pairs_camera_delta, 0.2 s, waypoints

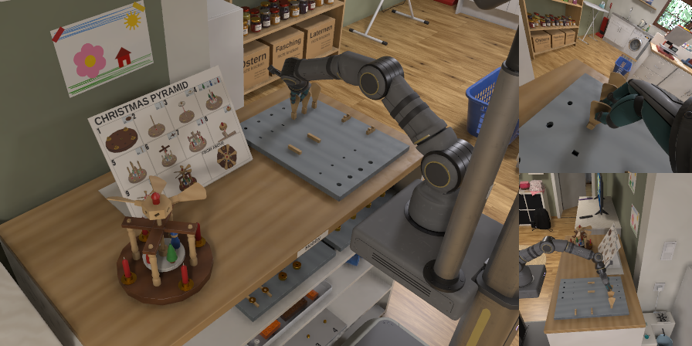R 117 -238 1690, -25 57 78, 72 -43 55, 0, tips 13 32 104, 21 42 106, 5 43 105. Base. Camera 971, 1 -78 -63

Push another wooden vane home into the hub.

position x=+0 y=-14 z=-11 thumb thumb_x=+2 thumb_y=+13 thumb_z=-5 index index_x=-2 index_y=-7 index_z=-2 middle middle_x=+0 middle_y=-5 middle_z=-3 | base forward=+0 left=+0 turn_left=+0.0
